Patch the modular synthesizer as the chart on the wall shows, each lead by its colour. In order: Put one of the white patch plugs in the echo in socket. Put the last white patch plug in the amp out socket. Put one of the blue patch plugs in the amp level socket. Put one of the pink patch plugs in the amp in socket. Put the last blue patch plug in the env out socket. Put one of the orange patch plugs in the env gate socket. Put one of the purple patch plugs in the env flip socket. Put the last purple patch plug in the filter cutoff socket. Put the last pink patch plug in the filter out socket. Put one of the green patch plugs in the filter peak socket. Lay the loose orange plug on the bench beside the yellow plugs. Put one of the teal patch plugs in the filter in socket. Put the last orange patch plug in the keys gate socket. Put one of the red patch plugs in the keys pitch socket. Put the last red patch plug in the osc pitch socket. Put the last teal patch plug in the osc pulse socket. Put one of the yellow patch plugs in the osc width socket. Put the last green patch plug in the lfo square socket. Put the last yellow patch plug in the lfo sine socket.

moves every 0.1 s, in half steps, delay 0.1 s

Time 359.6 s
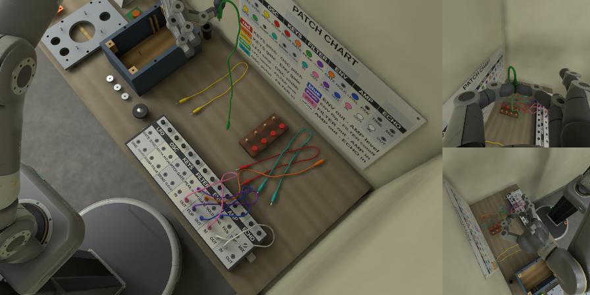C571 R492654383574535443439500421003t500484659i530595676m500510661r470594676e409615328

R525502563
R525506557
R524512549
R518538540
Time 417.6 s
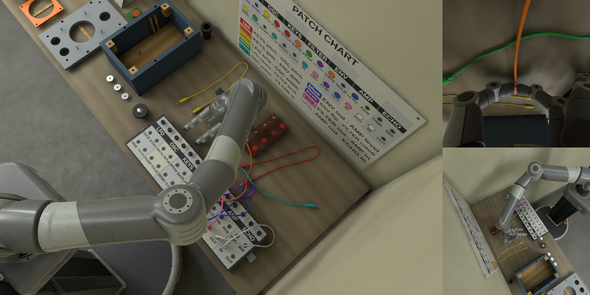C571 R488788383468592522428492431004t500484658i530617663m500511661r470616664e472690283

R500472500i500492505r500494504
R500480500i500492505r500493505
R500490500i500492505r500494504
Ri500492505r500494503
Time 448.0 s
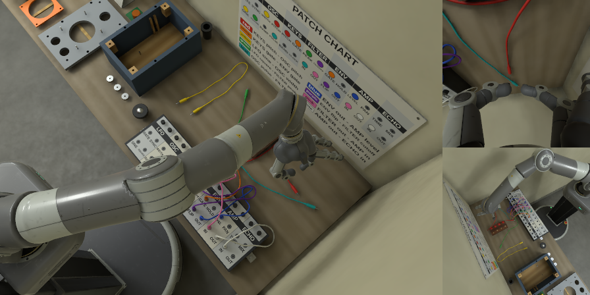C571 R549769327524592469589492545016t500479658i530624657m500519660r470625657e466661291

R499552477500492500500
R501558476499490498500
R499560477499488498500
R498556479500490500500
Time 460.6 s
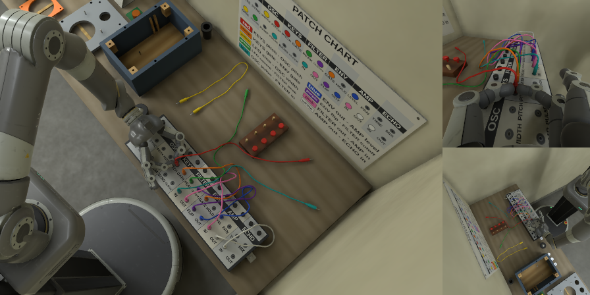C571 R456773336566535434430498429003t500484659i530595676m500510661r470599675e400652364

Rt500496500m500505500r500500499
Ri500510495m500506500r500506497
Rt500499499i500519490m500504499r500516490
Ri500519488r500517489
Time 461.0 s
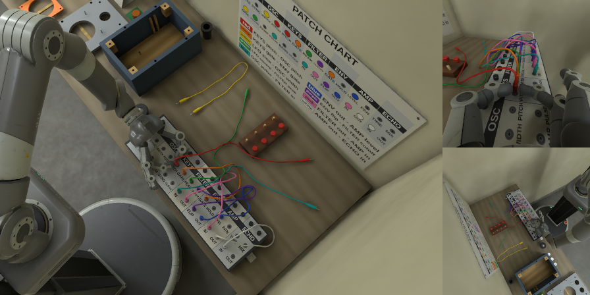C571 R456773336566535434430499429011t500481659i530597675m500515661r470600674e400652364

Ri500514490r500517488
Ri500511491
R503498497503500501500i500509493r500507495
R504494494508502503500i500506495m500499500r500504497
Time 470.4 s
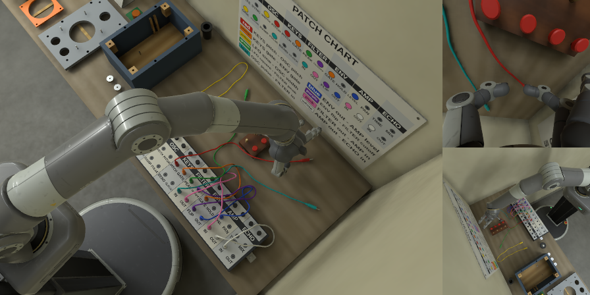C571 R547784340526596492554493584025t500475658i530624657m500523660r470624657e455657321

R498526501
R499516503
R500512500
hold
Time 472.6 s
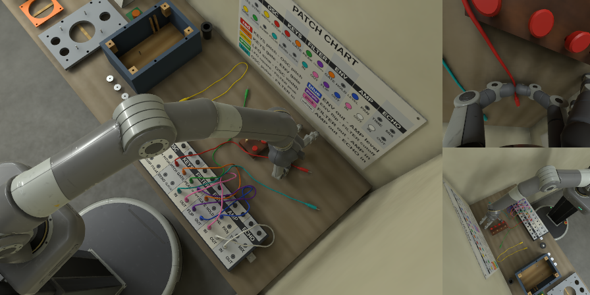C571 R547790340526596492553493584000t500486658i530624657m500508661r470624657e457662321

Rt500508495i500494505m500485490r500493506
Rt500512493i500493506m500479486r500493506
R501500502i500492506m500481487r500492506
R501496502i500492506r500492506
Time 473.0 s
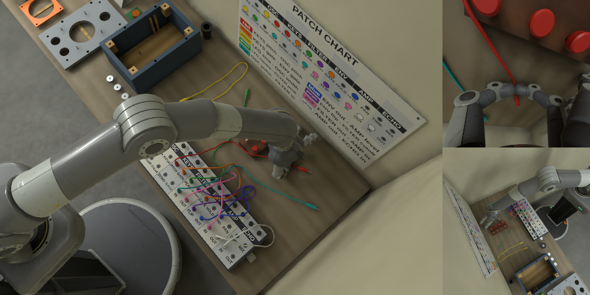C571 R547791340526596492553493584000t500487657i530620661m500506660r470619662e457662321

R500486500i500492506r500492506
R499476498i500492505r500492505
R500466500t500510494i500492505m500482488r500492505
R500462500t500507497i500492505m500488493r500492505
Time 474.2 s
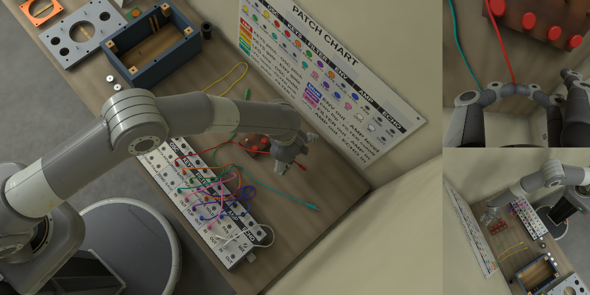C571 R547779340526596492553493584000t500486658i530596676m500506661r470598675e454654319

hold
hold
hold
R522490506
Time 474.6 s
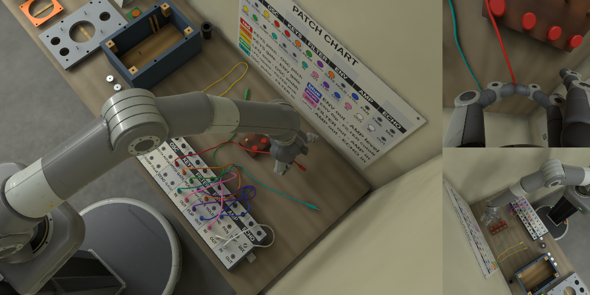C571 R547779340526596492553493584000t500486658i530595676m500506661r470594676e454654319

R542478509501498497500
R537460500506490489500
R518444486512480482500
R487434468518476480500t500507496m500488493
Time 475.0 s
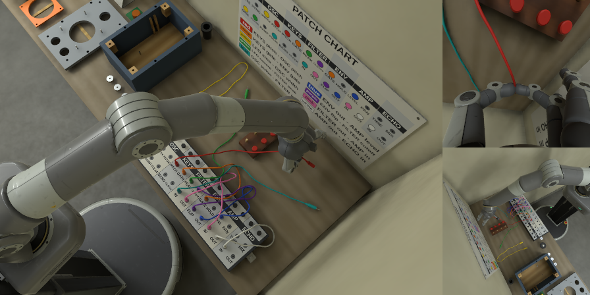C571 R553776341528596493551491585000t500486658i530595676m500506661r470594676e455654317

R461440457519476484500t500509495m500485491
R463462461516488507500t500510494m500483489
R476488473511504534500t500511493m500482488
R489510483509512548500t500512492m500480486
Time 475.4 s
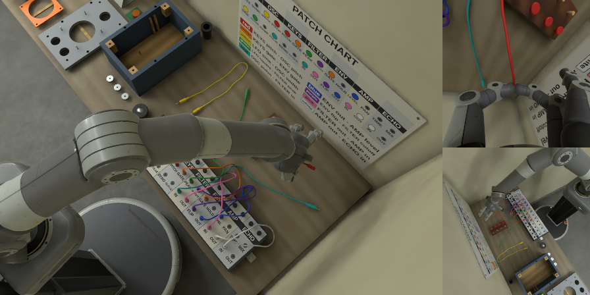C571 R548762333536593511536475590000t500487658i530595676m500506661r470595676e451636300

R490520487510514552500
R486524493509514550500
R480534499509512544500
R476544510507508534500
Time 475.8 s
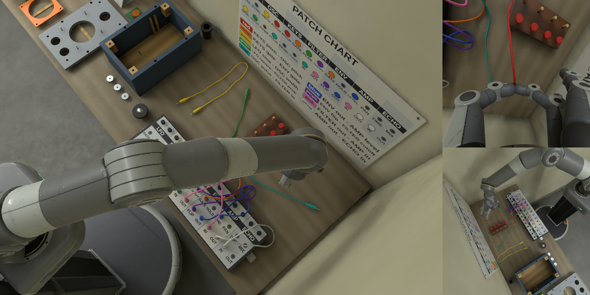C571 R545765330503599516551485584000t500487658i530595676m500506661r470595676e460649294

R474542515503504518500
R478532515500502506500t500510494i500499500m500484489r500499500
R487514510t500506497m500489494
R496504501m500490494
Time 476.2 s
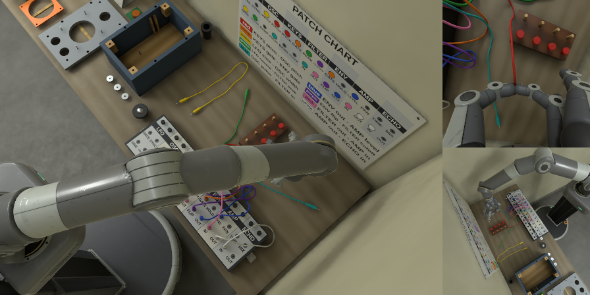C571 R539774333487597519557491582000t500487658i530594676m500506661r470594676e465660295

hold
Ri500501500r500501500
hold
hold
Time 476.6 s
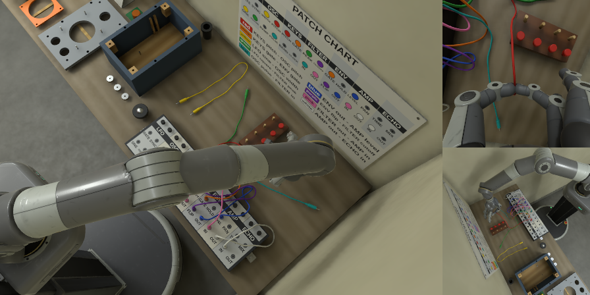C571 R539774333487597519557491582000t500486659i530594676m500506661r470594676e465660295

R502506499
R502516499
R503528501
R503534501
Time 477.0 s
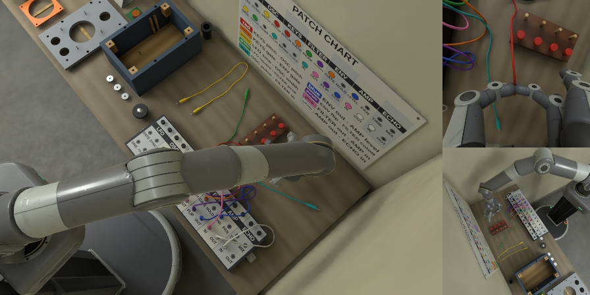C571 R539775333487597519557491582000t500486659i530595676m500506661r470595676e465661295

R503536501
R504532500
R503528501
R503522501
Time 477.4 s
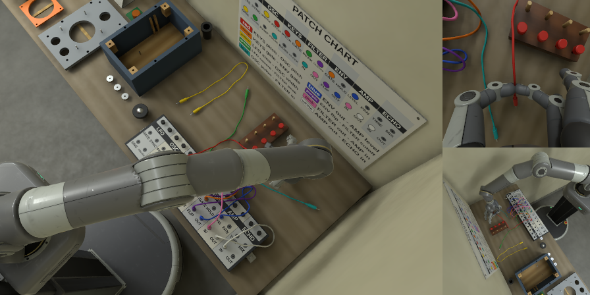C571 R540783333487597519557492582000t500486659i530594676m500506661r470594676e467667295

R500514500
R500504500
hold
hold
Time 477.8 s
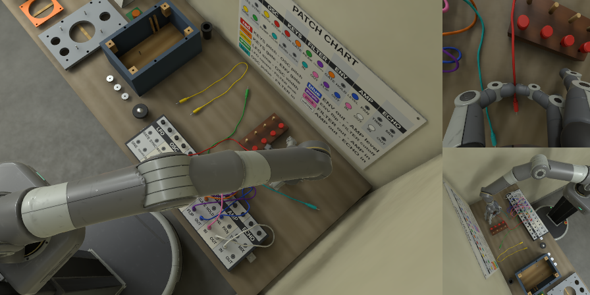C571 R540787334487597519557491582000t500486659i530594676m500506661r470594676e468669296

hold
Rt500504497i500506497m500493495r500506497
Rt500499498i500517491m500503497r500517491
Rt500494499i500524485m500511498r500522487
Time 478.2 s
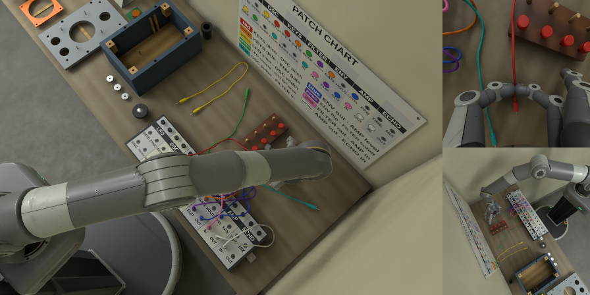C571 R540787334487597519557491582000t500486658i530598675m500506661r470598675e468669296

Rt500493500i500520486m500512499r500520487
Rt500493501i500515489m500510501r500515488
Rt500497501m500504501
Rt500499500
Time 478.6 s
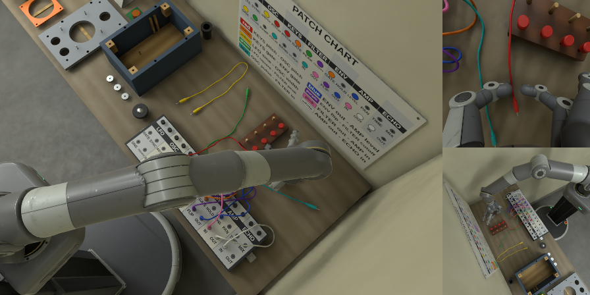C571 R540787334487597519557491582016t500480658i530623659m500519660r470621660e468669295

R500498500r500503497
R500480500r500503497
R500456500r500503497
R502432499496500495500r500503497
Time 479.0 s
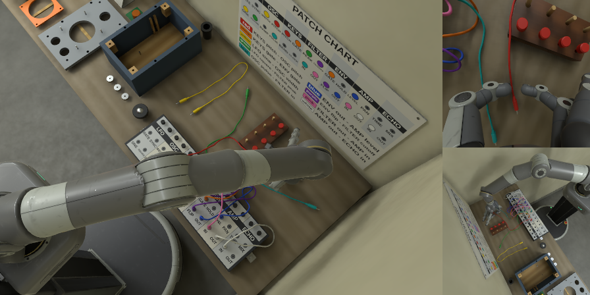C571 R540784334487597519557491582017t500479658i530625657m500519660r470619662e467668295

R502420499489498489500r500503497
R503412501479496480500r500503497
R502410499468494470500
R505442496467490461500
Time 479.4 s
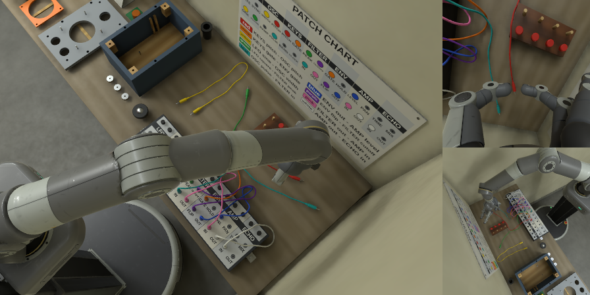C571 R541766333499600508554494584017t500479658i530625657m500519660r470616664e461653299

R510486494472490457500
R512530491480490461500r500506495
R509556494487490468500
R503546497495494483500
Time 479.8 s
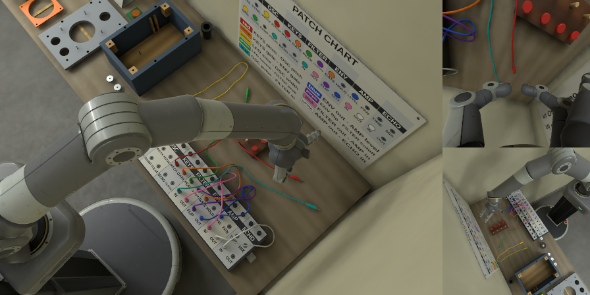C571 R544765331528596491547494588017t500479658i530625657m500519660r470617664e450640311

Rr500505496
Rr500505496
R498502501499500498500r500505496
Rr500504496
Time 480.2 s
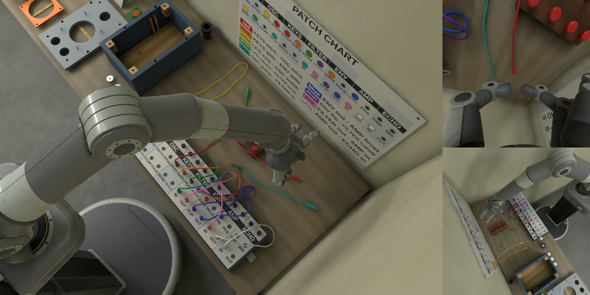C571 R544769331533594491545493589017t500479658i530625657m500519660r470622660e449641314

R500500500
Rr500503497
hold
Rr500505496
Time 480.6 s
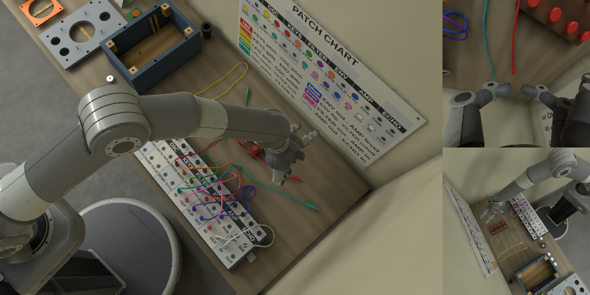C571 R544769331534594491545493589017t500479658i530625657m500519660r470622660e449641315

R502500499
Rr500502498
hold
hold
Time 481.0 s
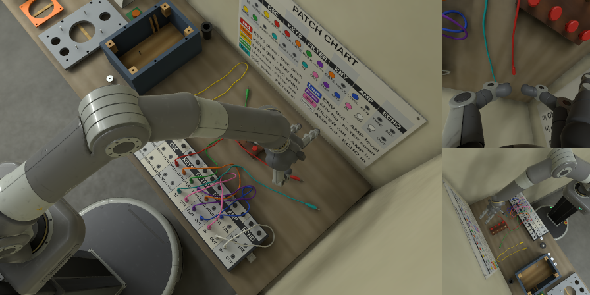C571 R545769331534594491545493589017t500479658i530625657m500519660r470625657e449641315

R503518497499496498500
R510536494499494498500
R515552490499492496500
R517560489498490494500
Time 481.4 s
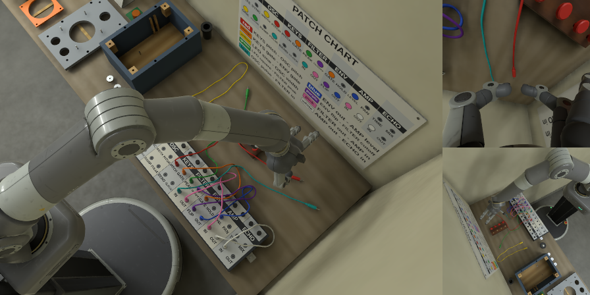C571 R546774330535593491542493591017t500479658i530625657m500519660r470625657e451643315

R515560490498490494500
R516554491500492496500
R510542494
R504528494499498498500
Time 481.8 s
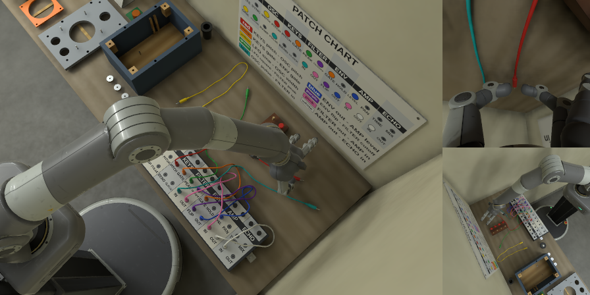C571 R550786328538592493536493593017t500479658i530625657m500519660r470625657e455652315

R502516499
R501512502
R502508499
hold
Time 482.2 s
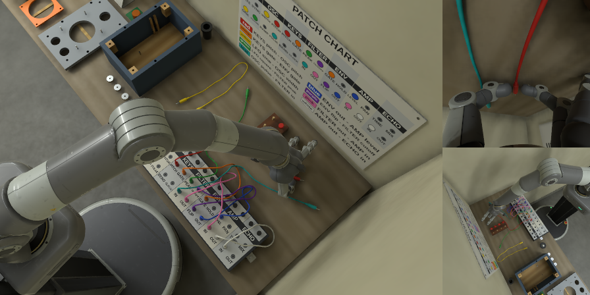C571 R550790327539592492535493593016t500480657i530625657m500519660r470625657e457656316

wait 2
Rt500504501m500495500
hold
Rm500495500
Rt500503501m500495500
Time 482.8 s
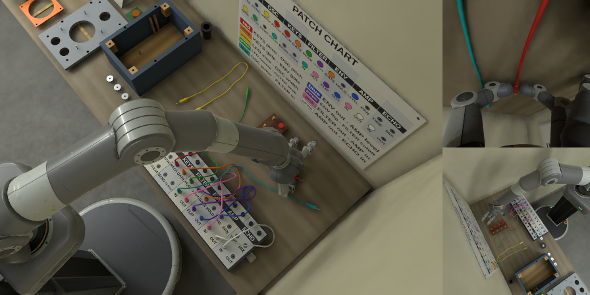C571 R550790327539592492535493593009t500483657i530625657m500515660r470625657e457656316

Rt500503501m500495500
Rt500503501m500495500
Rt500500499i500499501m500496498r500499501
Rt500501498i500496503m500495496r500496503
R498502501t500503498i500496504m500494496r500495504
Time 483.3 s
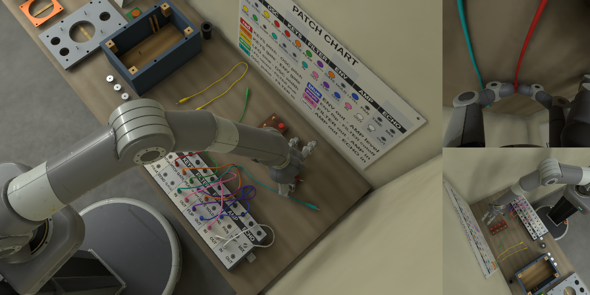C571 R551790327539592492535493593004t500484658i530624657m500511661r470624657e457656316

R498498501i500495504m500494497r500494505
R498492501t500505499i500494505m500493497r500494505
R500486500t500505498i500494505r500493505
R499480498i500493505m500492496r500493505
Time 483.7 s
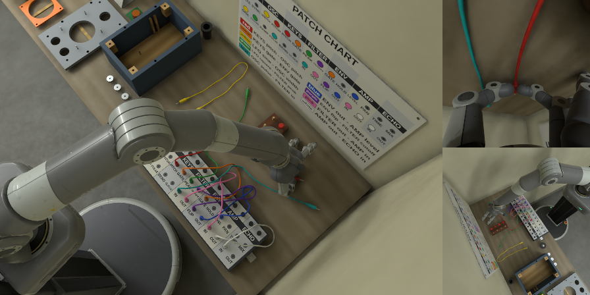C571 R550789328539592493535493593004t500484658i530618663m500511660r470617663e457655316

R500474500t500505497i500493505m500491495r500492505
R500472500t500506497i500492505m500490495r500492505
R500472500i500492505r500492505
R500480500i500492505r500492505
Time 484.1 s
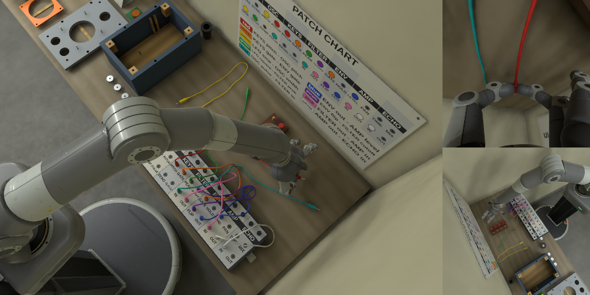C571 R550784327539592493535493593003t500484658i530609669m500511661r470607670e455652315

R500490500i500492505r500492505
Ri500493504r500493504
hold
hold
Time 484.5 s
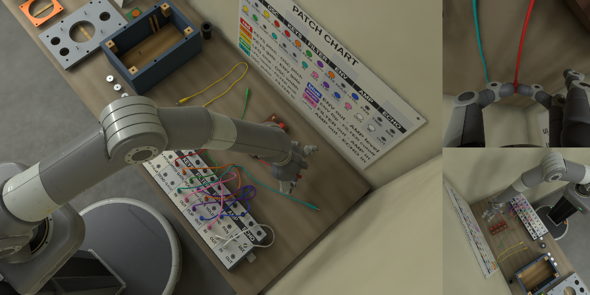C571 R550782327539592493535493593003t500484658i530599675m500511661r470598675e455650314

hold
Ri500498501r500499500
hold
R501500502r500498500
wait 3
R484464502502502499500t500508495m500487492r500501500
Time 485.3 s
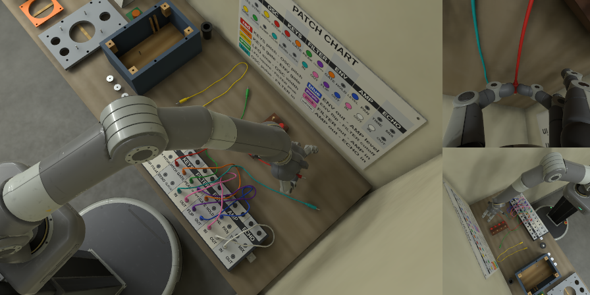C571 R550782328539592493535493593003t500484658i530597676m500511661r470594676e455650314

R469432504506506500500t500509495m500486492
R468428502518520497500t500510494m500484490
R474444500532536494500t500512493m500481488r500499500
R478452500538544493500t500514491m500479486
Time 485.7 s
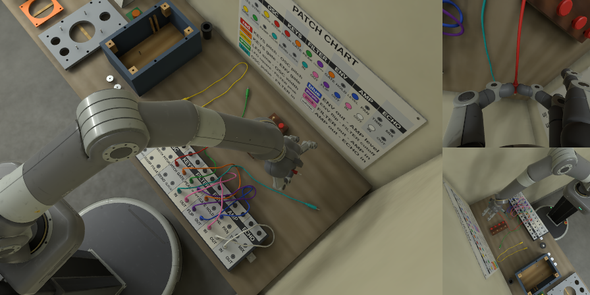C571 R545769328541591498545482588003t500485658i530597676m500511661r470596676e449639312

R477450503538544493500m500477485
R475448503536544492500t500516490m500476484r500501500
R475448501536544492500i500501499m500475483r500503499
R473450502536544494500t500517489r500503499
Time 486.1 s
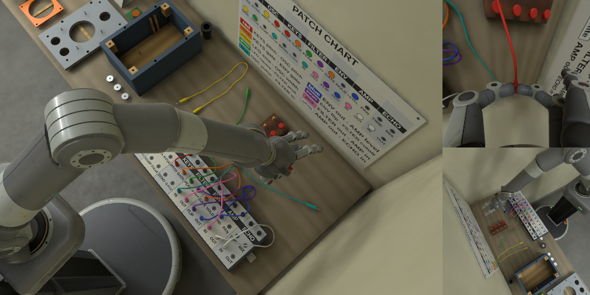C571 R540760329546588507567460563003t500485658i530597676m500511661r470595676e442628306

R473450502536544494500m500474482
R473448502536544492500t500517488m500473481
R472446505536544492500
R469444504536544492500t500518488i500499500m500472480
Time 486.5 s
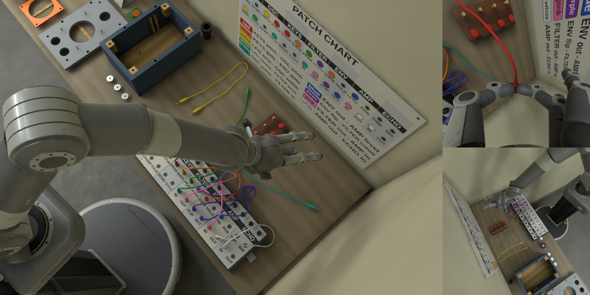C571 R534746330557581515579442517003t500485658i530598675m500511661r470597675e433618302

R468444502535542490500t500518487i500498501m500471479r500499500
R465444505535542490500
R462446507536542492500t500519487i500498501m500471478r500498501
R452450510538542491500
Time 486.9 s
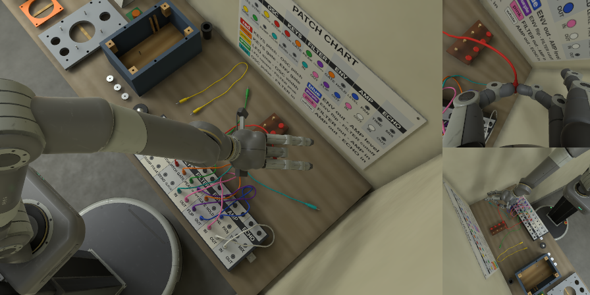C571 R526734331567572516574438474003t500485659i530597675m500511661r470596675e421609301

R442460510538544491500
R432476512535544495500
R422496516533544497500
R416516516534546499500
